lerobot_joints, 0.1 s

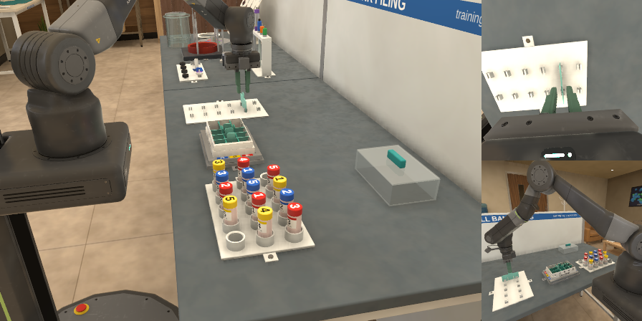R joints -50 64 59 0 57 -40, 522 452 75, 0 -1 -100, 100 0 0, 18. Torso joints 525. Base. Camera 288 -889 502, 14 88 -46, 98 -18 -3
{"j1.pos": -50.2, "j2.pos": 64.4, "j3.pos": 58.5, "j4.pos": -0.3, "j5.pos": 57.2, "j6.pos": -39.6, "grip.pos": 17, "t1.pos": 525.4, "forward.pos": 0.0, "left.pos": 0.0, "turn_left.pos": 0.0}

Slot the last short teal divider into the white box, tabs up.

{"j1.pos": -50.2, "j2.pos": 66.1, "j3.pos": 58.1, "j4.pos": 0.0, "j5.pos": 55.6, "j6.pos": -39.9, "grip.pos": 17, "t1.pos": 525.5, "forward.pos": 0.1, "left.pos": -0.1, "turn_left.pos": 0.0}
